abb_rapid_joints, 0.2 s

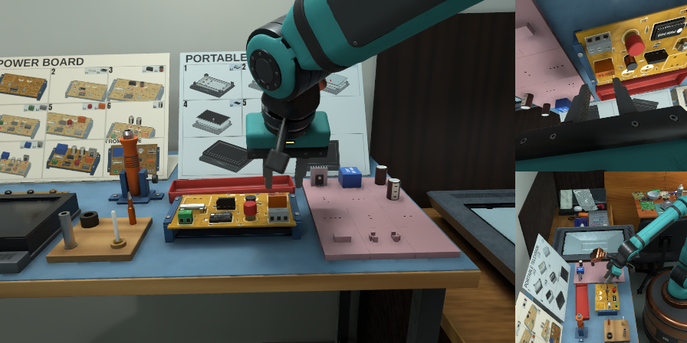R joints -24 -8 120 -21 43 43, 619 184 72, 50 -5 -86, 11 99 1, 36. Camera 59 294 283, 94 -12 -33, -13 -99 -2
MoveAbsJ [-23.7,-8.5,119.9,-21.4,43.3,42.7], vmax, fine, tool0;
g_MoveTo 35.9;

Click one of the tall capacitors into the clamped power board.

MoveAbsJ [-16.9,-9.6,119.5,-14.9,42.1,29.1], vmax, fine, tool0;
g_MoveTo 32.9;
